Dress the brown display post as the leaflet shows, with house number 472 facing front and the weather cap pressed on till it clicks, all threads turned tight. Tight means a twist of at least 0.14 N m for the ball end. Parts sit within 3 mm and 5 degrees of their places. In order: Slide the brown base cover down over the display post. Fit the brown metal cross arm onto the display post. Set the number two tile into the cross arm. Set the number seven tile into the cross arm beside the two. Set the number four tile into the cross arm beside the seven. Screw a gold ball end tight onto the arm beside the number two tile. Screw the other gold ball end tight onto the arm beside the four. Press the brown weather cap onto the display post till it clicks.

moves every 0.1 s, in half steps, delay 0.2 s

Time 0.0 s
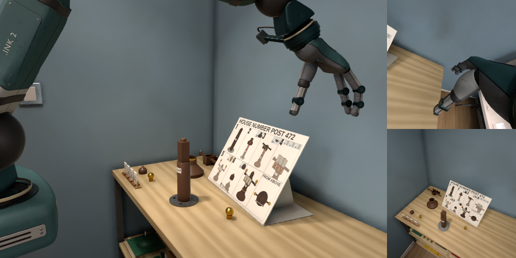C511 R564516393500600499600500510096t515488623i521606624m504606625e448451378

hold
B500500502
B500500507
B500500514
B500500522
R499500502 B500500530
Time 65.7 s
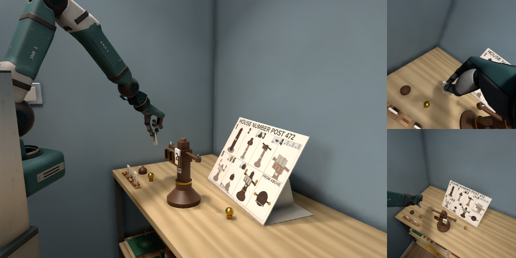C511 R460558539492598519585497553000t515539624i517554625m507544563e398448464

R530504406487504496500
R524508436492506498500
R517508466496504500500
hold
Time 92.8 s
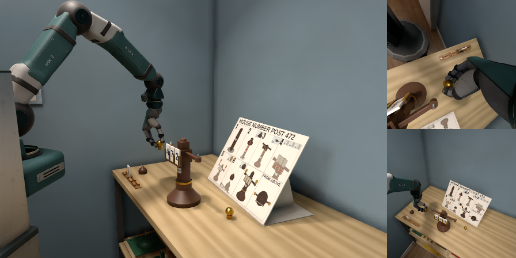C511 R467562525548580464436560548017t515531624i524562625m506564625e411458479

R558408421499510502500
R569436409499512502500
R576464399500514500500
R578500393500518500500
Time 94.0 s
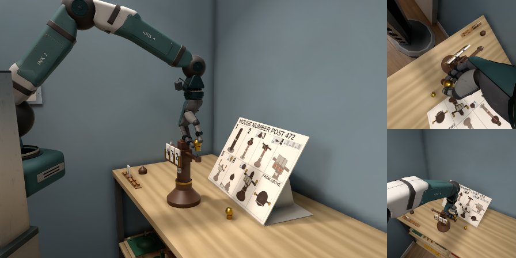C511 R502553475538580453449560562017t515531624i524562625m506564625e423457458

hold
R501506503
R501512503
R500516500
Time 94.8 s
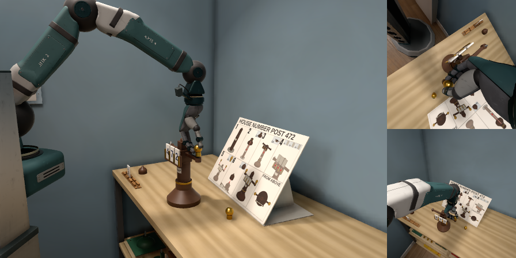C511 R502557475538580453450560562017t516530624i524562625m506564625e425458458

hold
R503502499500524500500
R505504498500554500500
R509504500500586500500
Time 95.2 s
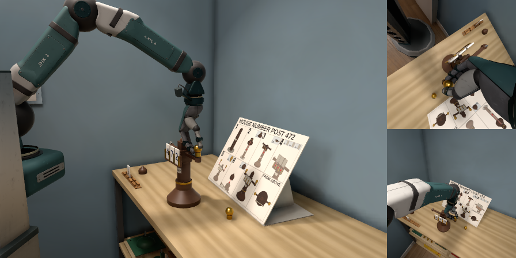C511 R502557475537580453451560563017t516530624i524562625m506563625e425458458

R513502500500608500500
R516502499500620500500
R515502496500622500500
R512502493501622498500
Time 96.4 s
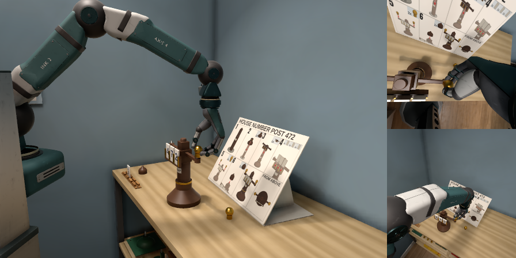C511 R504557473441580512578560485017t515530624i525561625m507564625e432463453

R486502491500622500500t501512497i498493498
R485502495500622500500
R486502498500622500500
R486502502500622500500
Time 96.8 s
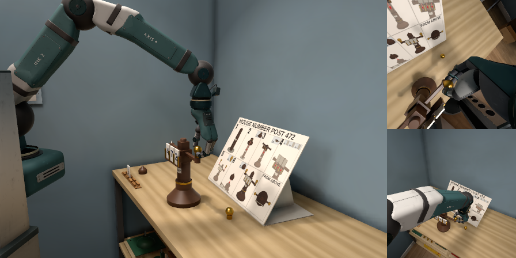C511 R503557472472580553538560430017t515530624i524561625m507564625e427458450

R485502504500622500500
R486502506500622500500
R489502510499620502500
R492502512499602502500
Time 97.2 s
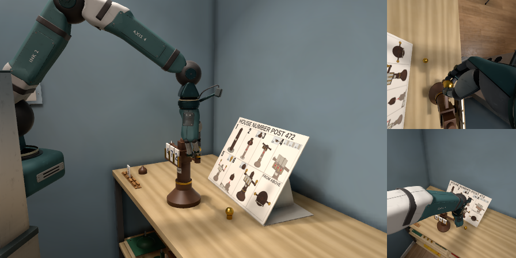C511 R502557472524580556470560426017t515530624i524561625m507564624e420454450

R496504509500580500500
R497504505500546500500
hold
hold
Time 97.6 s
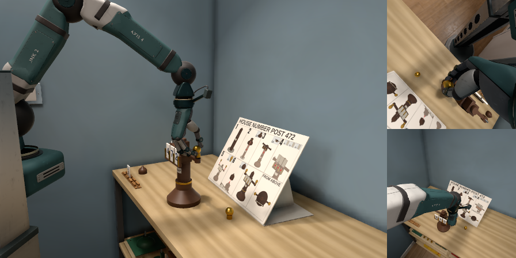C511 R501557473552580531432560458017t515530624i524561625m507563624e418453452

hold
R500500500500500500500
hold
hold
hold
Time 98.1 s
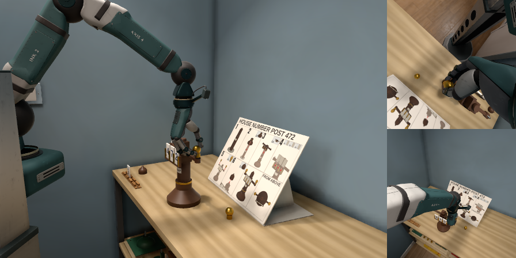C511 R501557473554580527429560464017t515530624i524561625m507563624e418453453

R500500500500500500500
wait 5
Rt503513497m500496499
hold
Rt502510497i499495498m500497499
R502502501500492500500t500504499i499498499m500499499
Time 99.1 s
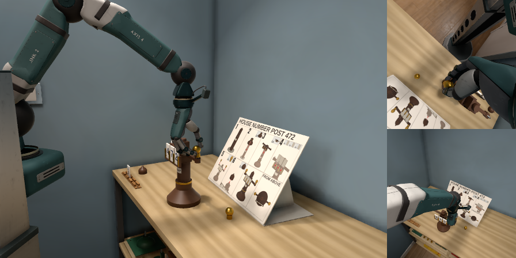C511 R501557473554580527429560464017t515530624i524561625m507563625e418453452

R504502500500482500500t499499500i500501500m500501500
R505502498500462500500t499497500i500503500m500503500
R506502496500440500500t500495500i500505500m500505500
R508502493500414500500
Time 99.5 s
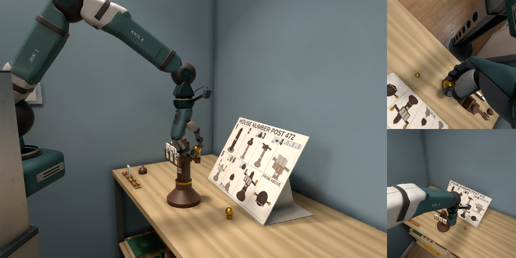C511 R502557473552580530431560460019t515529624i524562625m507564624e418453452

R509500491500394500500t500498500i500504500m500502500
R512500494500384500500i500503500
R514500498500380500500
R513500500500380500500m500501501
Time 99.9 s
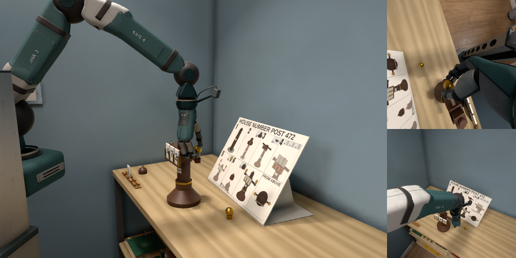C511 R502558473532580551457560433028t515524624i524566625m507568624e420454451

R513500502500380500500
R511500505500380500500
R511500510501380498500
R510500511501380498500
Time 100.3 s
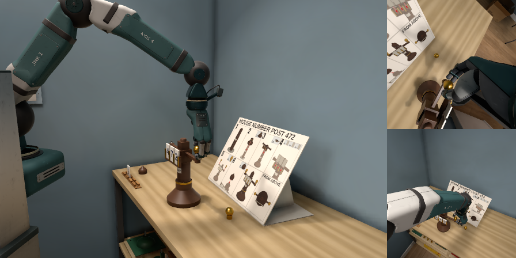C511 R503558473476580555531560427030t515524624i524569625m507569625e426457450

R507500512500380500500
R503500512500382500500
R500500513500382500500
R498500514500382500500
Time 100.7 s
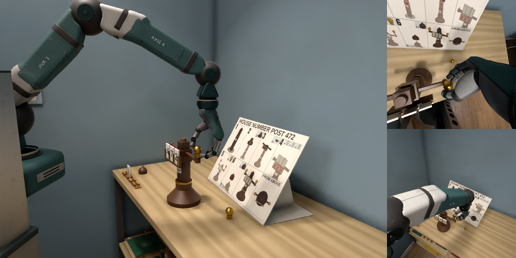C511 R504558473445580524573560469030t515524624i524569625m507570625e431462452

R494500513500380500500
R491500509500380500500
R489498508500380500500
R488498507500380500500
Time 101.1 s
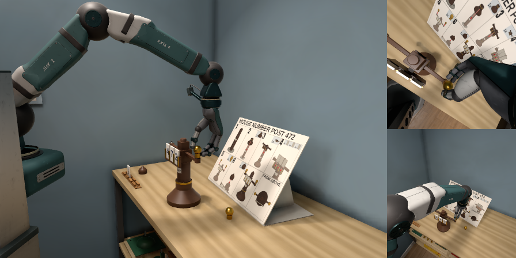C511 R504558474446580473572560535030t515524624i524569625m507570625e433464456

R487500505500382500500
R486500502500382500500
R487500498500384500500
R490500497500398500500
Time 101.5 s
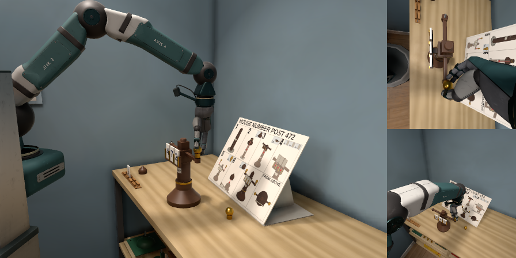C511 R503558475492580440511560579030t515524624i524569625m507570625e430462458

R493500497499420502500
R495500497499452502500
hold
R500500500500496500500
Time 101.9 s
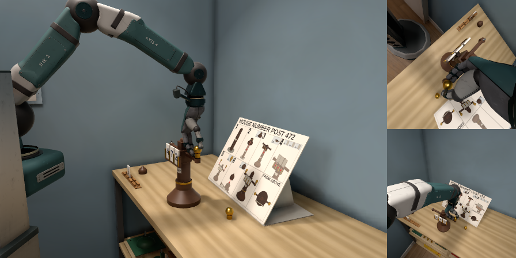C511 R502558475531580448459560569030t515524624i524569625m507570625e425459458

hold
R500500500
Rt500505500i500496500m500495500
R502498501500502500500
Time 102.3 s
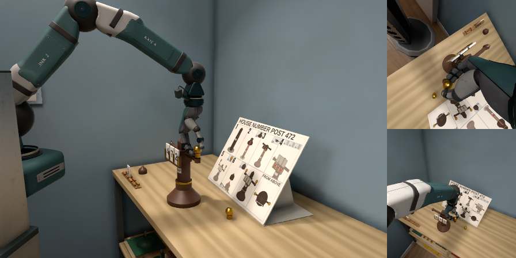C511 R502558475538580453449560562030t515524624i524569625m507570625e425458458

R501496503t500502500i500496500m500494500
R501498503500504500500t500499500i500496500m500494500
R499498502500506500500i500496501m499499500
R502500501500510500500i500496500
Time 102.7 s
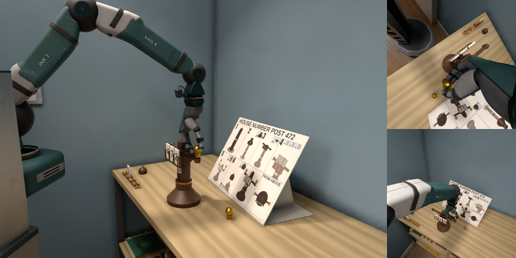C511 R502557475537580453450560562023t515526625i524565625m507565626e425458458

R502500501500516500500i500494500
R504500502500536500500t500504499i499497499m500497499
R505500503500560500500t501508498i499496498m500495498
R511500501500586500500
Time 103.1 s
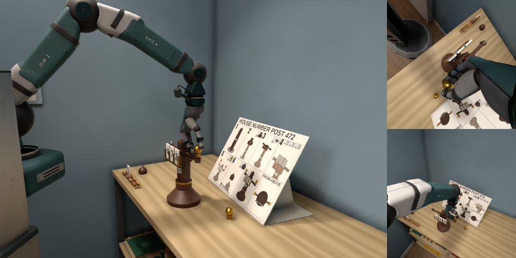C511 R502557475532580449457560567022t515525625i524561626m506564626e425459458

R513500500500606500500t502508499
R514500498500616500500t502509498i499495499m500496499
R513500495500618500500t502510498m500495499
R512502493501618498500t502511497i499494498m500495498
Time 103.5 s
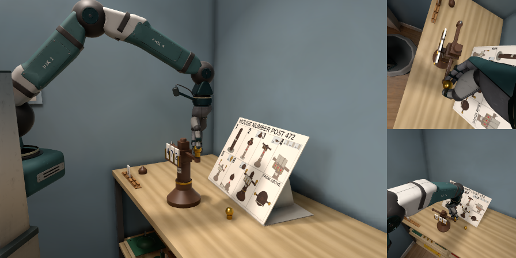C511 R503557475494580440507560579019t514527624i524561625m506562625e429462458

R511502492501620498500t502509498m500496498
R508500488500620500500t502511497m500495498
R506500487500618500500t502512497
R503500488500618500500t503514497i498494498m500494498
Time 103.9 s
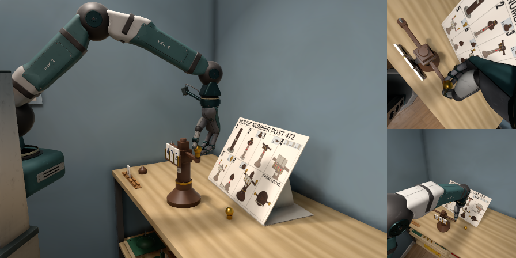C511 R504557474451580465565560546019t514527624i524560625m506561625e433464456

R499500488500618500500t503512497m500495498
R495500487500618500500t503513497i498493498m500494498
R493500488500618500500t503511497i499493498m500495498
R492500489500618500500t503513497m500494498
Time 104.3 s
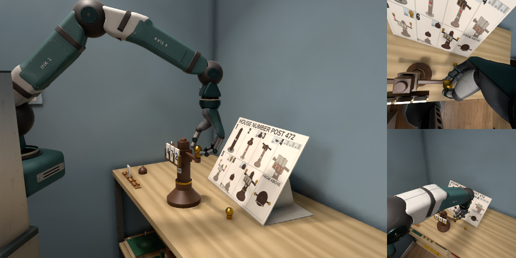C511 R504557473441580514577560481018t514528624i524561625m506562625e432463453

R490500493500618500500t502511497
R487500494500620500500t502512497
R486500498500618500500
R487500500500618500500t503512497
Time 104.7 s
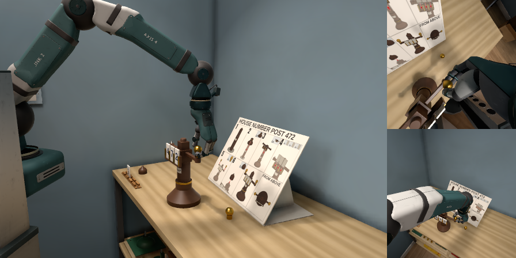C511 R503557473473580554537560429018t515528624i525561625m506562625e427458450

R488500503500618500500
R488500507500620500500
R489500508499618502500
R492502507499602502500
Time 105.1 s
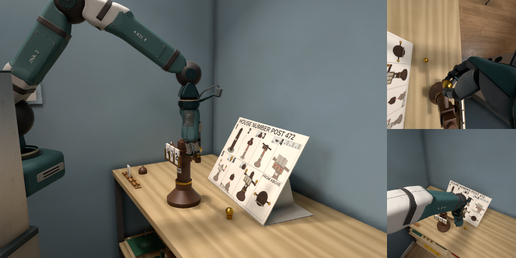C511 R502557473523580556470560426018t515528624i525561625m506562625e421454450

R494502508500580500500
R497502505500548500500
Rt502510498m500495498
Rt501508498i498494498m500496498
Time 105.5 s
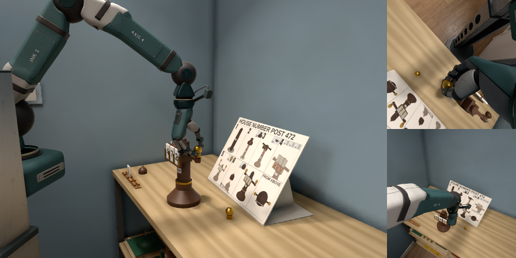C511 R502557474553580530431560461018t515528624i525561625m506561625e418453452

R503500499500500500500
Rt501507499i499496499m500497499
R501500498500494500500t501503500i500498500m500499500
R501500498500484500500t500499500i500501500m500501500
R504500495500462500500t500497500i500503500m500503500
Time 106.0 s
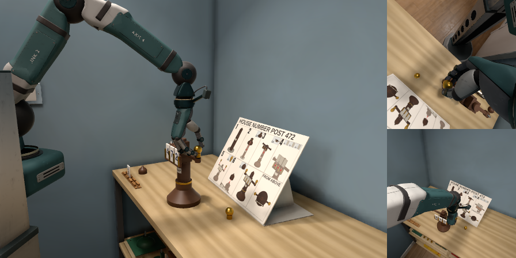C511 R502557474553580528429560463019t515527624i524561626m506561625e419453453

R505500494500440500500t500495500i500505500m500505500
R508500493500414500500i500507500m500507500
R511500492500394500500t500499500
R512500494500384500500t500501500i499503500
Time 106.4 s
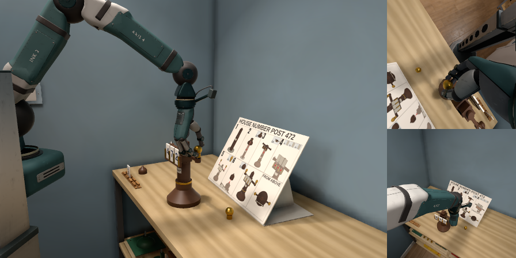C511 R502557473541580544445560442027t515523625i525566626m506565625e419453452

R512500497500380500500t500502500
R513500500501380498500
R514500502501380498500
R513500506500380500500
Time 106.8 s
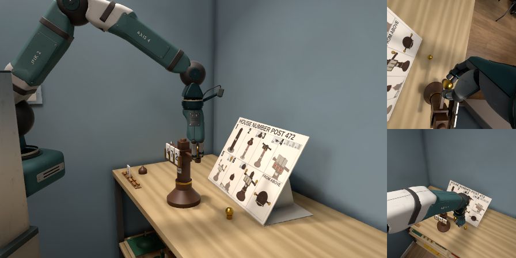C511 R503558473495580560506560420030t515524625i524570626m506569625e423455450

R511500510500380500500
R508500511500380500500
R506500512501382498500
R503500512501382498500
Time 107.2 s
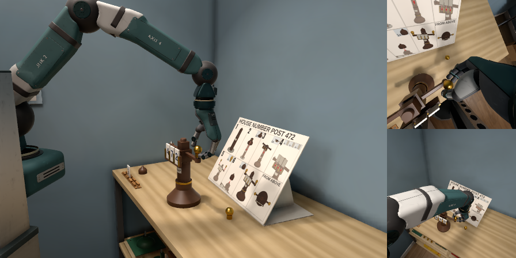C511 R504557473451580535565560454030t515524625i524570626m506569625e429460451

R500500513500382500500
R498498514500380500500
R496500513500380500500
R492500512500380500500
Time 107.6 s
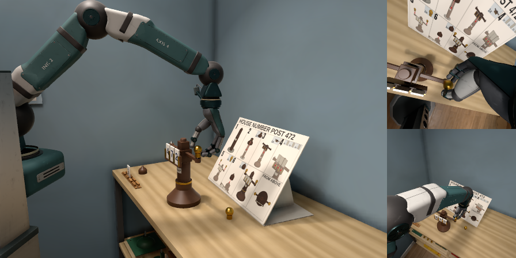C511 R504558474442580486578560519030t515524625i524570626m506569625e433464454

R489500508500382500500
R488500507500382500500
R487500505500380500500
R486498502500380500500
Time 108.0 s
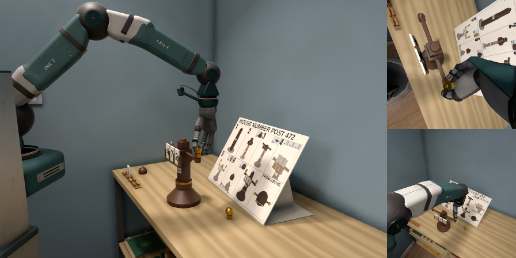C511 R503558475468580449543560567030t515524625i524570626m506569625e432464457

R486498498499382502500
R488500497499398502500
R493500497500420500500
R496500498500452500500
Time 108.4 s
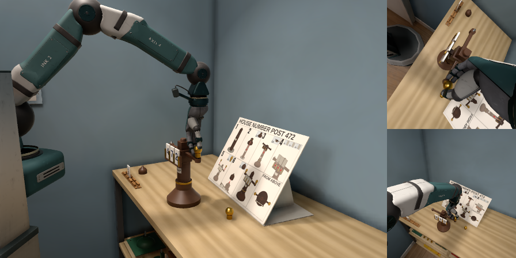C511 R502557475523580444469560574030t515524625i524570626m506569625e427460458

hold
R500500500
hold
Rt500505500i500494500m500496500
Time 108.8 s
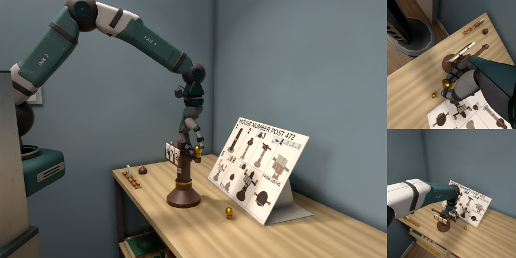C511 R502557475538580453450560562030t515524625i524570626m506569625e425458458

hold
R500500500500502500500t500502500i500493500m500495500
R500500500500504500500t500500499i500493499m500495500
R500500500500506500500i500493499m500495500
R500500500500510500500i500499500m500495500
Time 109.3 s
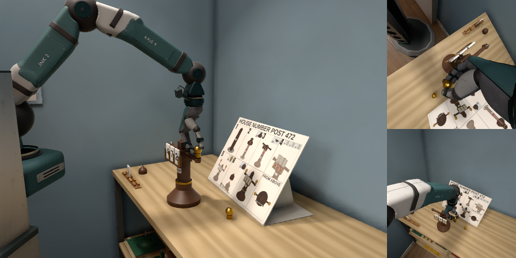C511 R502557475538580453450560562023t515526625i524564626m506565625e425458458

R502500501500518500500m501495500
R504500502500536500500t500501500m501494499
R506500501500560500500m500493499
R511500501500586500500t500501500m500495499
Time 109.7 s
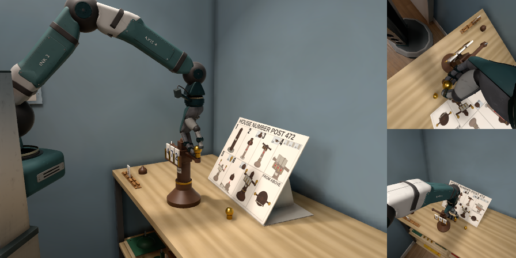C511 R502557475535580451454560565021t515525624i524561626m506562626e425459458

R514502498500606500500t500506499i499495499m499496498
R515502496500618500500t501509498i499494498m499496497
R514502494500620500500t502509498
R512500493500620500500t503510498i499494498m500497499
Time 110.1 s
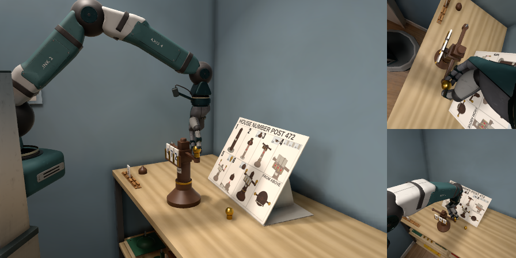C511 R503557475502580440498560580019t514525624i524561626m507558626e429462458

R509500491500620500500t503511498i499494498m500497499
R507500490501618498500t503512498i499493498m500496499
R505502489501618498500t504513497
R502502487500620500500t505514497i499492498m500496498
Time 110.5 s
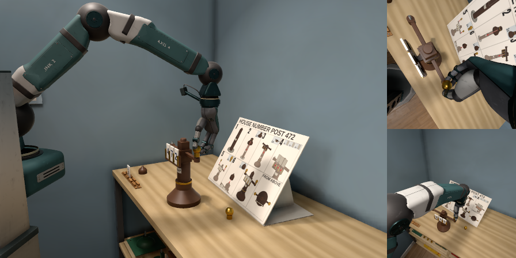C511 R504557474454579460559561553017t513526624i524560625m506557625e433465456

R497502488500620500500
R494502488500618500500
R492502489500618500500
R490502493500618500500
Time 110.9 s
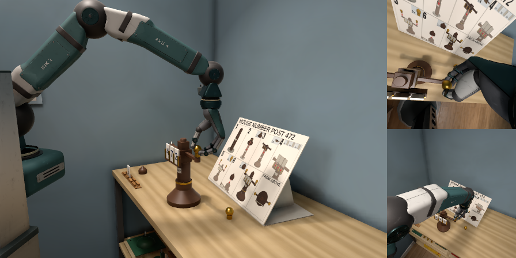C511 R504557473440580508579560489016t513526624i525559626m506557625e432463452

R487502494500618500500
R486500498500620500500
R485500499500618500500
R486502502500618500500
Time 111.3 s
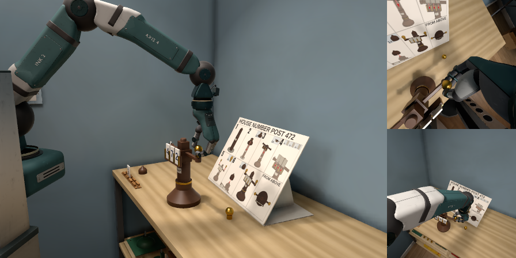C511 R503558473467580550544560433016t513527624i525560626m506557625e427458450

R487502505500618500500
R488502506499620502500
R489502508499618502500t506514497i497491497m500496499
R492500507500602500500
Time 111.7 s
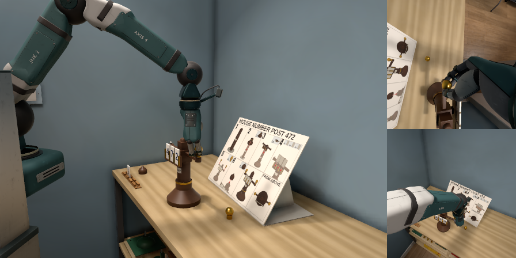C511 R502558473511580559487560421016t513527624i525560626m506557624e421454450

R497502507500580500500
R500500504500548500500
R502500501
hold
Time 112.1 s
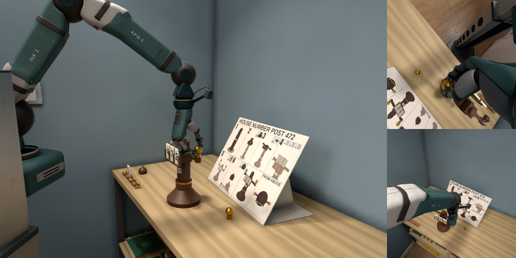C511 R501558474551580532432560458016t514527624i524560626m506557625e419453453

hold
R501500498500500500500
hold
hold
hold
